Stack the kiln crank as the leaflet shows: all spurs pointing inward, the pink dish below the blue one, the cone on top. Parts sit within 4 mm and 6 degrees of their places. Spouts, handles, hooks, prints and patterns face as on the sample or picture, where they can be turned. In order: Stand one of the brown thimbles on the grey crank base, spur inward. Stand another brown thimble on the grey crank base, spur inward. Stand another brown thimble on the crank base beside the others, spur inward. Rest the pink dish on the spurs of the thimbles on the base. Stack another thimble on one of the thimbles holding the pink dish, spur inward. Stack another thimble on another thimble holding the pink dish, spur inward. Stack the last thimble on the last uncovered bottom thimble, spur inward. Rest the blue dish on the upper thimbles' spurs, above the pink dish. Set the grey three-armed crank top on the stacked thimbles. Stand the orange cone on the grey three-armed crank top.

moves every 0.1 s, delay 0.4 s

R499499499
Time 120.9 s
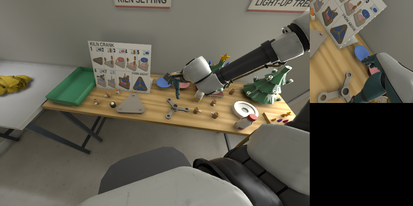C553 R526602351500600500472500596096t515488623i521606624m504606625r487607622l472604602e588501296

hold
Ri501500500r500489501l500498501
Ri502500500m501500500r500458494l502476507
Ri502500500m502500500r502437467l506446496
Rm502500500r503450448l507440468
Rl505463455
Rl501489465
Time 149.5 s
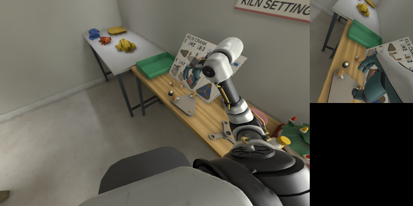C553 R547590355500600499465501594048t515515624i524578625m507578625r490540566l479539559e592597290

B477474461
B475472458
B474470455
B472469453
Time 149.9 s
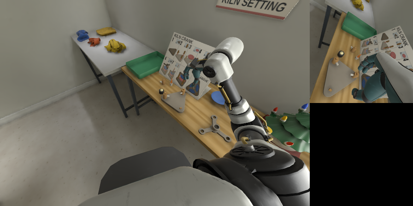C553 R547590355500600499465501594048t515515624i524578625m507578625r490540566l479539559e591597291

B470467450
B469466449
B469465448
R499498498 B469465448
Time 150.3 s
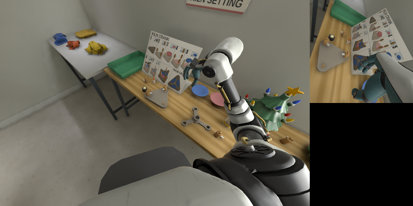C553 R546590355500600499465501594048t515515624i524578625m507578625r490540566l479539559e590597292

B469465448
B470466449
B470467450
B471468452
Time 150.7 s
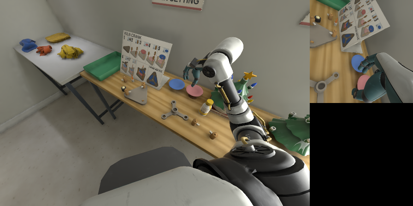C553 R546590355500600499465501594048t515515624i524578625m507578625r490540566l479539559e589597292

B473470454
B476472458
B478475462
B480477467
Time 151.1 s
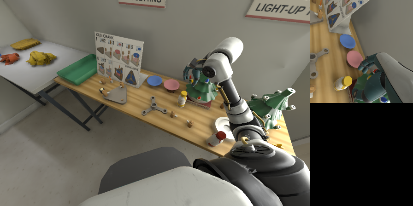C553 R546590355500600499465501594048t515515624i524578625m507578625r490540566l479539559e589597292

B483481471
B486484476
B489487481
B492490487
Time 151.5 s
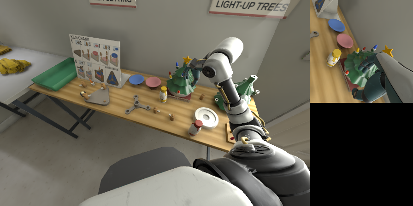C553 R546590355500600499465501594048t515515624i524578625m507578625r490540566l479539559e589598292

B496495492
hold
hold
hold
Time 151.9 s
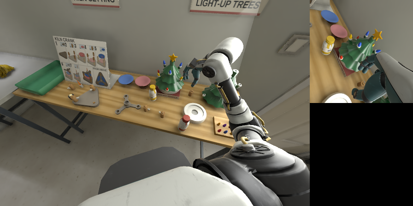C553 R546589355500600499465500594048t515515624i524578625m507578625r490540566l479539559e591598291

hold
hold
hold
hold
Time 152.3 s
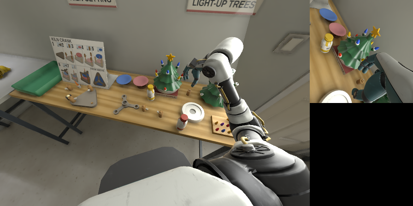C553 R546590355500600499465501594048t515515624i524578625m507578625r490540566l479539559e592598290

hold
hold
R501503505500501500500
R506510512500503500500
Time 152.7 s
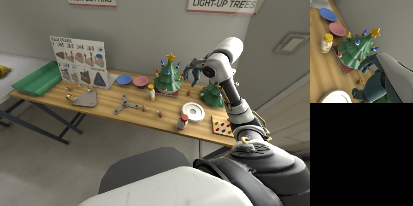C553 R546590355500600499465501594048t515515624i524578625m507578625r490540566l479539559e593597290

R512518521500506500500
R516524527500508500500
R519528531501509499500
R521530533501509499500
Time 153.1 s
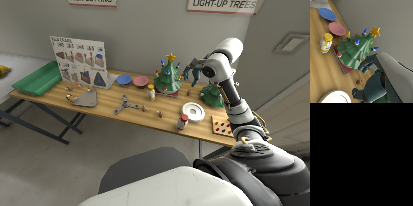C553 R547591356500600499466501594048t515515624i524578625m507578625r490540566l479539559e593597290

R521530534501510499500
R521531534501510500500
R519534532501510500500
R518536528501509499500
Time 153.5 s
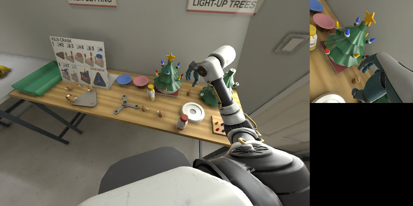C553 R554601368500600499477501597048t515515624i524578625m507578625r490540566l479539559e588602289

R513539520501508499500
R507539512501506499500
R502532505501504500500
R500521500501503500500
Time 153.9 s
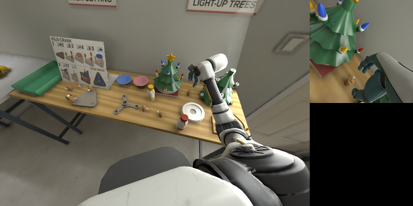C553 R563615381499600499490501600048t515515624i524578625m507578625r490540566l479539559e581607290

R499509498
R499502499
hold
hold
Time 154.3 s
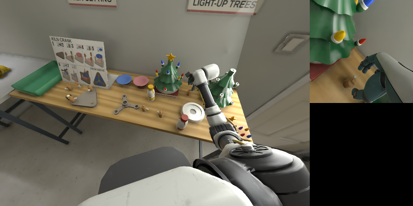C553 R566630386500600500498500600048t515515624i524578625m507578625r490540566l479539559e575611288

hold
hold
hold
R501497498
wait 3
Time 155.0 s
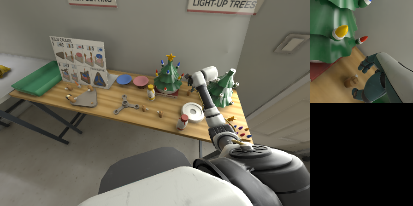C553 R566632386500600500499500600048t515515624i524578625m507578625r490540566l479539559e575612287

R499505498t500503500i500499500m500499500
R499511498t501509499i500496499m500496499r500500498l500500499
R499515498t500503500i500498500m500499500r500499500l500500501
R499515499t500508499i500495499m500496499r500500498l501500499
R499515499t499507501i500491501m500491501r500500501l501500501
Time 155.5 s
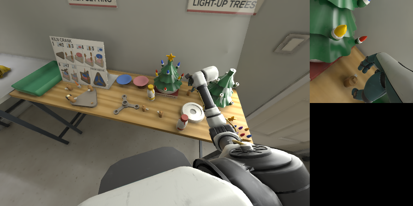C553 R567632386500600500499500600048t515515624i524578625m507578625r490540566l479539559e575612287

R499512499t500502500i500499500m500498500
R499506499t501510498i499495499m499495499r500500499l500501499
Rt500503500i500495500m500495500r500500501l500500501
Rt500501501i500497501m500496501r500500501l500500501
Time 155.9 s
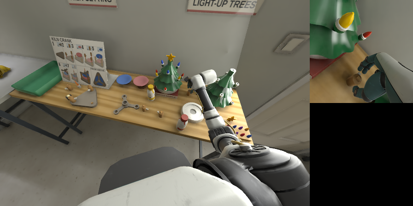C553 R566638386500600500499500600039t515521624i524575625m507575625r490540565l479539559e574614285

Rt500499500i500501500m500501500r500500501l500500501
Rt501510497i499499499m500499498r500500498l500500498
R499498499t502518494i499494497m500495497r500500497
R499490499t502518495i499492498m500492498r500500497l501500497
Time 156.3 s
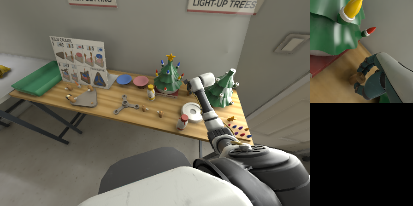C553 R566641386500600500499500600025t515529623i523569625m506569625r490540565l479539559e574615285

R499480499i499490497m499491497r500500497
R499468499500498500500i499490498r500500497l501501497
R498461497500497500500t501517495i499489498m500490497r500500497
R492457488500494500500r500500497l500500498
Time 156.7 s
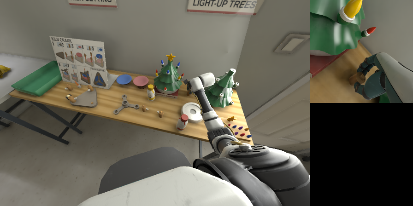C553 R567641386500600500499500600023t516530623i523569625m506569624r490540564l479539558e574615285

R484457476500492500500r500500497l500500498
R479459467500490500500
R476462463500490500500t502518494r500501498l500501498
R475463462500489500500
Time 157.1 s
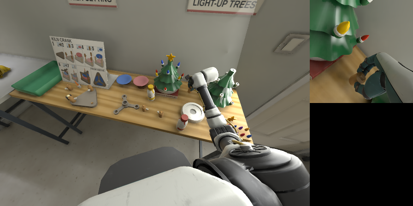C553 R566631385500600500497500600022t516530623i523568625m506567624r490540561l479540555e576612287

R475464463499489500500
R476465465499489500500i499491497m499492497r499501499l500501499
R477468467499490500500
R482476475499493501500
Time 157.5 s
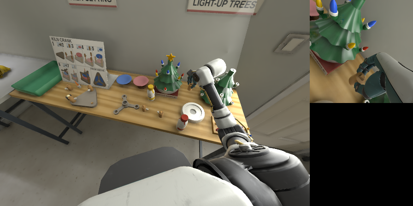C553 R559615374500600501484499599022t515530624i524567625m506567625r490540558l479540553e584608285

R486483483499495501500m500491497r500502499
R492491491
R496496497500499500500
hold
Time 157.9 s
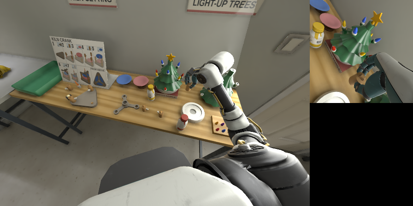C553 R550601360501600501470500595022t515530624i524567625m506567625r490541557l478541551e592602284

hold
hold
hold
R497499501
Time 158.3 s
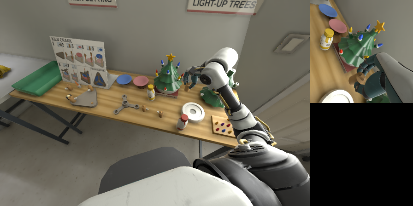C553 R547597355500600500466500594022t515530624i524567625m506567625r490543556l478542551e595599284

hold
hold
R498498500
hold
hold
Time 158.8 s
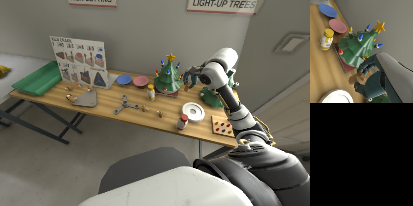C553 R547598356500600500466500594022t515530624i524567625m506567625r490543556l478542551e595599284

B500502503
B501508511
B502516524
B502525537
B503533548
B503540558
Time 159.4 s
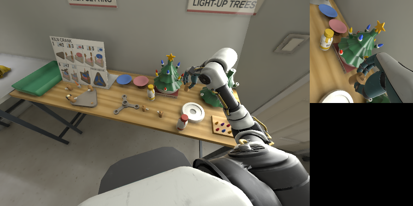C553 R547598356500600500466500594022t515530624i524567625m506567625r490543556l478542551e594600285

B503546567
B503550573
B503553578
B503554580
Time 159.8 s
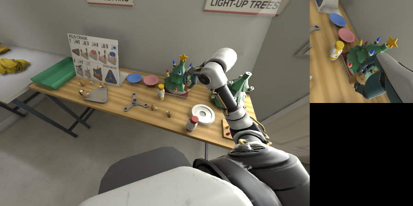C553 R546597355500600500465500594022t515530624i524567625m506567625r490543556l478542551e591601285

B502554580
B502553578
B503549573
B503545567
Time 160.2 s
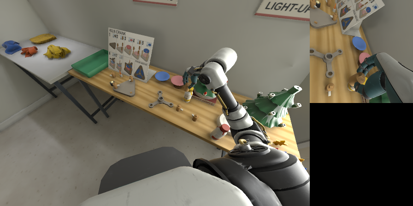C553 R547597355500600500465500594022t515530624i524567625m506567625r490543556l478542551e593601284

B503540559
B502533548
B502525537
B501517525
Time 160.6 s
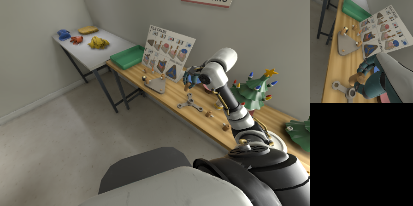C553 R547597355500600500465500594022t515530624i524567625m506567625r490543556l478542551e595600284

B501508512
hold
hold
hold
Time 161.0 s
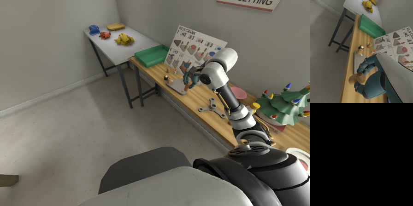C553 R548597356501600500465500594022t515530624i524567625m506567625r490543556l478542551e597599284

hold
hold
hold
hold
